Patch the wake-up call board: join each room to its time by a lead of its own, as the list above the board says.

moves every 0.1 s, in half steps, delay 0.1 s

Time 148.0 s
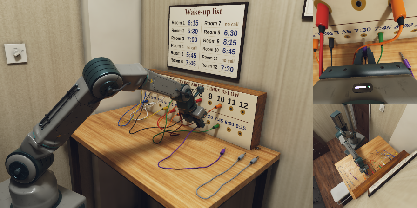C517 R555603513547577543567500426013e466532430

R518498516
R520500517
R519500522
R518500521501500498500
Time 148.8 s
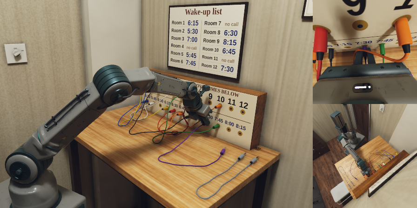C517 R561603519546578543567500426013e472538435

R511500516502498497500
hold
R511500516
hold
R509500515
R506500509502500497500
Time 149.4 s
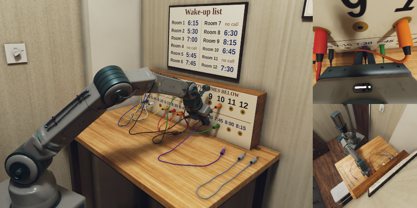C517 R562603520546578543567500426013e472539435

R502500504501500498516
R501500503
R500502500
hold
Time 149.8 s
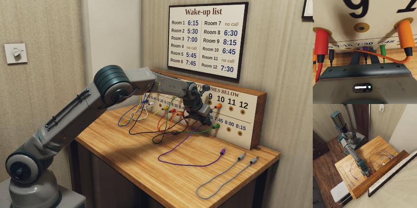C517 R562603520547577543568500426029e472538435

R500498500
R495492492
R486484484
R470466472
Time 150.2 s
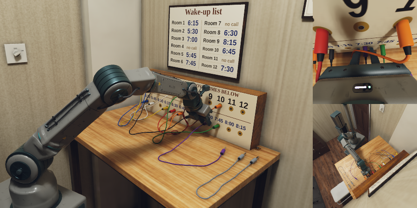C517 R561602519547577543568500426029e472538434

R456450461
R449430449500498500500
R450418445500496500493
R456414439500496500500e441462444
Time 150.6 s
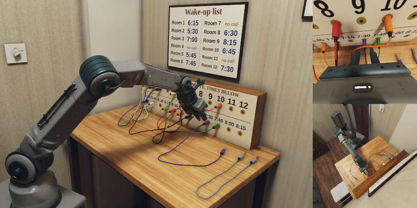C517 R553593512547577544568500427029e462529427

R465418435500494500500
R491446424502490501500
R518478415501488503500
R544516407499484502500
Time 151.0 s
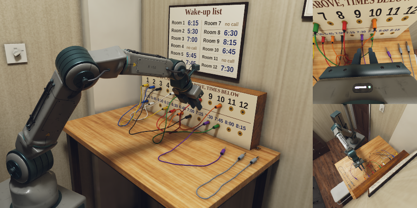C517 R547577498546576546571500430022e452523415

R558542411500482500500
R566568426500482500500
R567584443500482500500e572584453
R560590465500484500500
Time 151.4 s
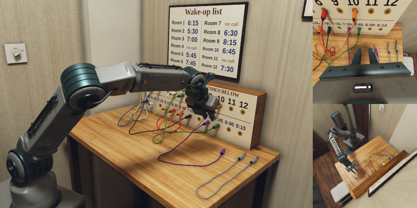C517 R558584480539577551579500439022e461534402

R551588475500486500500
R532570490
R518550497500496500500
R507526500
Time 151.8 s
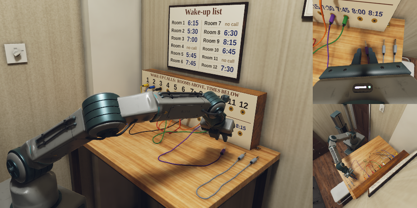C517 R569602474533577555585501447022e473549398

R503512499
R500504500
hold
hold
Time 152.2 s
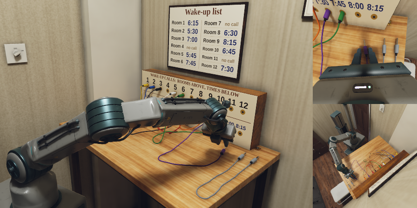C517 R570605474533577555585500448022e474551397

hold
R504510505500496500507
R508522510500492500500
R510538514500492500500
R509546513500492500500
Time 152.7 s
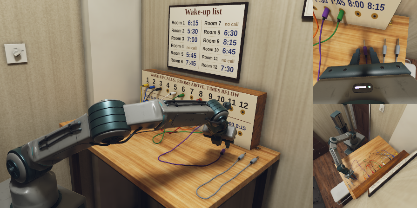C517 R571608475532577556587501450029e476554398

R506540506
R502526501
R497510501
hold
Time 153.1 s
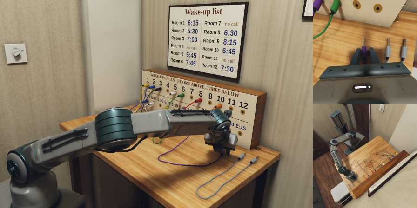C517 R572615477529577557588501453029e479559398

R500504500
R500504500498500499472
hold
hold
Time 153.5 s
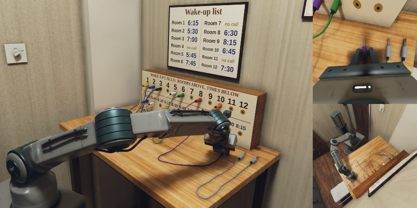C517 R571615477530576557589500453014e479558398

hold
hold
R503496499
R503484499500502500500
R501458498500508500500
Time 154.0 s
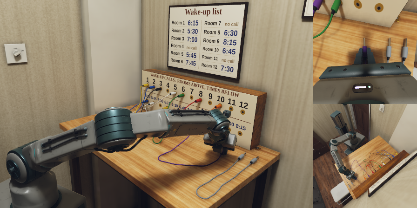C517 R571615477530577557588500453013e479558398

R499432497500512500500e482464510
R500408496500518500500e474452515
R503394495500524500500e467442522
R505386496500528500500
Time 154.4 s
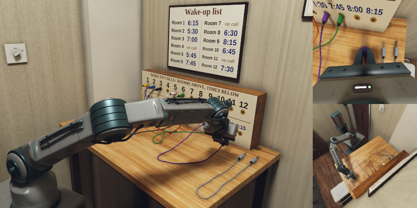C517 R572603476535577554584500446013e475551400

R508392498500528500500
R520418510500524500500
R529448521500518500500
R536480530500510500500
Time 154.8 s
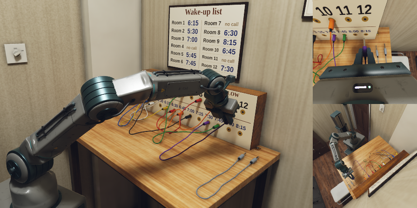C517 R573583476543577547573500432013e470540408

R532498527500506500500
R522504518
R509502508
R502500501
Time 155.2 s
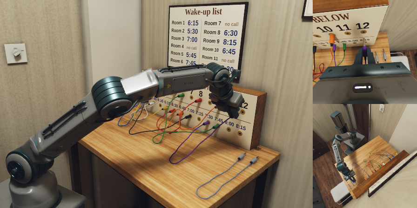C517 R580579482546577544568501427013e474543417

hold
hold
R511498509
R519498519
R521500523
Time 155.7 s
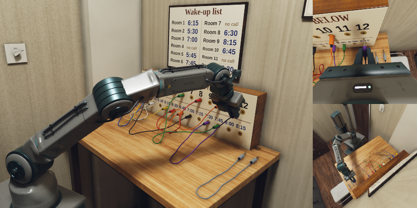C517 R581579482547577544568500427013e475544418

R518500516
R518500516501502498500
R517500518
R518500521501500498500
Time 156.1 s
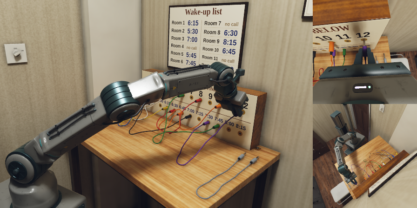C517 R585579486546577544568501427013e479548424

R521500523
R519502522
R525502525
R519502522502500497500
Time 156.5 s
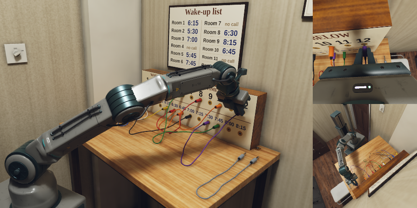C517 R588579489546577544568501427013e482552429

R515504521
R515504521503500495500
R515504521
hold
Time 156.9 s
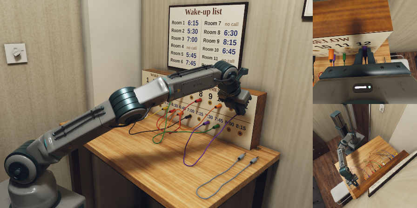C517 R589579490546577543568500427013e484554432

R515504521
R513504520
R509502513502500497500
R503500502501500498516
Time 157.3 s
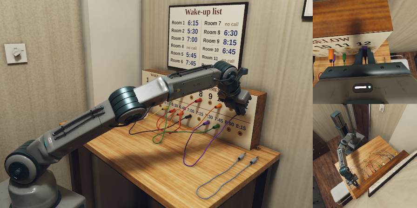C517 R589579490547577543568500427013e483553432

R502500501
hold
R502500497
R501498491
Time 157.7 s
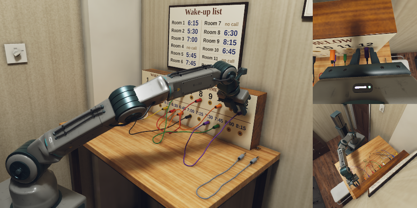C517 R589579492547577543568500427029e483553432

R497498486
R486496481
R470492469
R453488458e458454431
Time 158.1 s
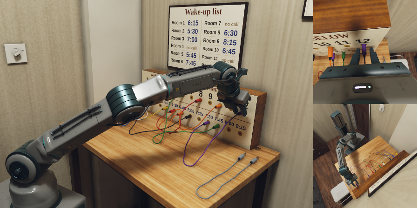C517 R588578488547577543568500427029e482551428

R440486448e446448424
R434486444500500500493e438446426
R435488445
R450496448501498503500
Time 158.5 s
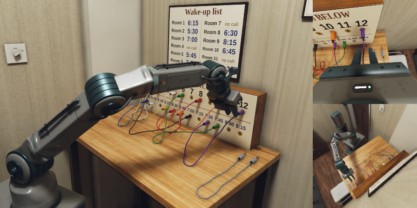C517 R575576476548577543568499426022e471540413

R484514457501494503500
R517532468500492500500
R551554483500490500500
R569566491500490500500
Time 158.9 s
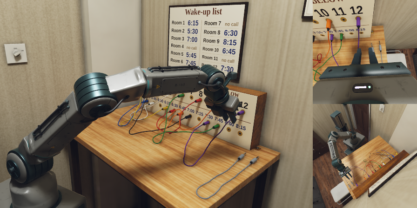C517 R574580468546577545571500429022e466538405

R566574497500492500500
R549572498500494500500
R527566498
R514564500
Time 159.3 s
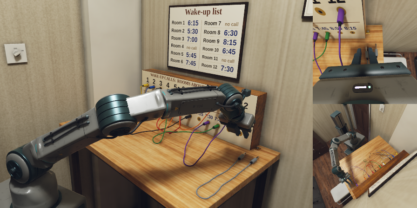C517 R586594468543577548575500434022e478552407

R503550499
R500538500
R500522500
R500510500
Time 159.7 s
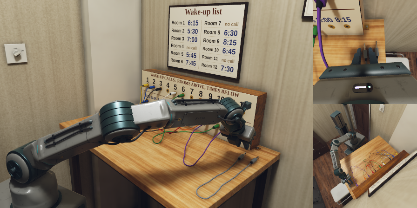C517 R587605467543577548575500433022e481556405

hold
hold
hold
R498510499500498500507
R497524498
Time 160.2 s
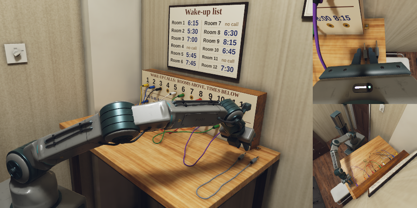C517 R587605467543577548575500433022e481556405

R495540497500498500500e505518484
R495548497500498500500
R498542496500498500500
R500524500
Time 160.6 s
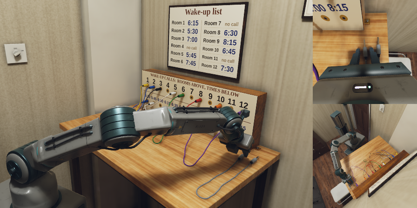C517 R586613467542577549576500435029e481560402

R500510500
hold
R500504500499500502471
hold
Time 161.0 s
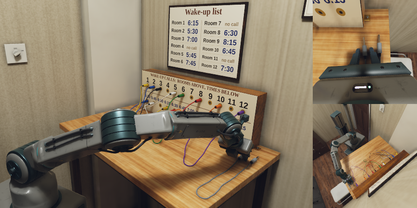C517 R586615467542576549576500435029e482561402

hold
hold
hold
R502498501
R501488503498504499500
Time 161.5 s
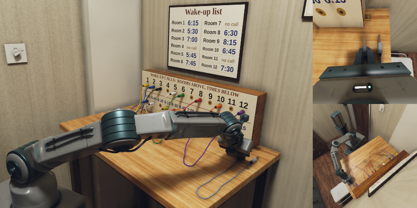C517 R586615467541577549576501435013e482561402

R496470507501506498500
R489454514500508500500
R482448522500510500500
R475452536500510500500
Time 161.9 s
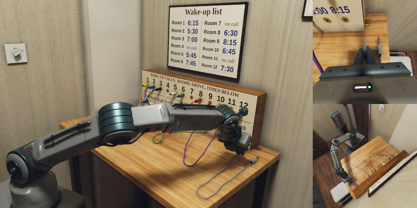C517 R585609469544577547573500431013e480556404

R474464545500510500500
R480478551500508500500
R490490546
R500498533
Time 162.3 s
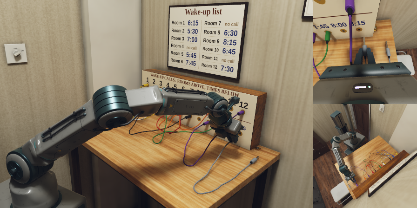C517 R580602478547577544568500427013e476547409

R504502519
R501500510
hold
R500500500
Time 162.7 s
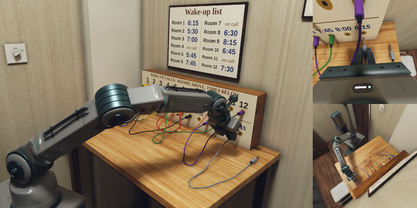C517 R581602482547577544568500427013e476547413

hold
hold
hold
R507500507499502502500
R513500513
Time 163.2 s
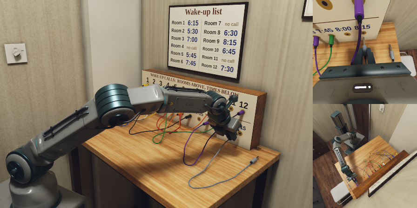C517 R581603482547577544568500427013e477547413

R515502517
R515500517
R517500518
R519500519
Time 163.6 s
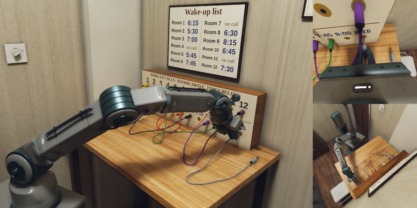C517 R584603485547577543568500426013e479550417

R519500519
R521500520501502498500
R521500520
R521500523502500497500
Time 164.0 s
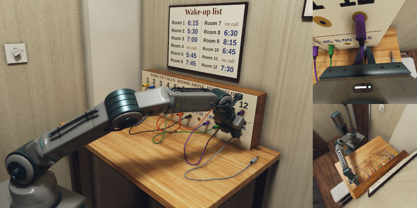C517 R587603488547577543567500426013e482552421

R521500523
R516500520
R514500518
R513500517
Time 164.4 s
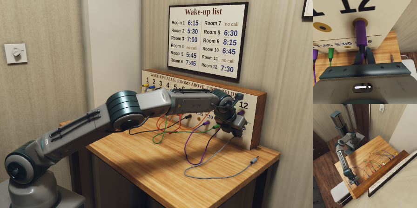C517 R589602490549575544567500426013e483554422

hold
hold
R508500510495500504500
R503500502494500506516e508510510
R504502500e508510510
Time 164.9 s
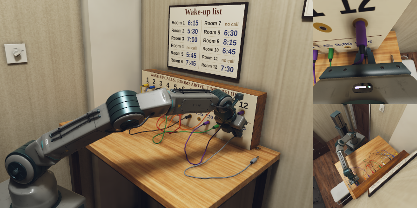C517 R589602490549575545568500426015e483554422

R503504502
R505504503
R502504504
R498500496
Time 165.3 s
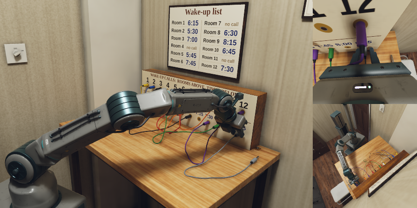C517 R589602489549575544568500426029e483554421

R490496489
R476486475
R467478458
R475476439500498500500
